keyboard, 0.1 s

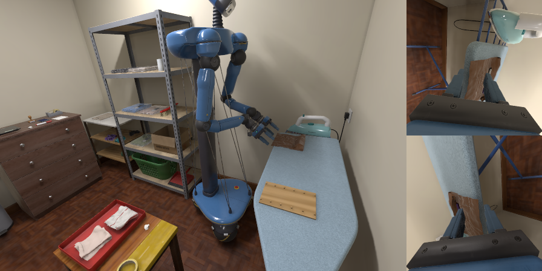R 407 569 1108, 69 60 -40, -52 80 30, 45. L 491 568 1251, 70 60 -39, 52 -80 -30, 45. Base. Camera 1476, -3 41 91, 100 8 0

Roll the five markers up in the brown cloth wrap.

R> a1 f2 w1 k1 l1 L> a2 f2 w1 k1 l1
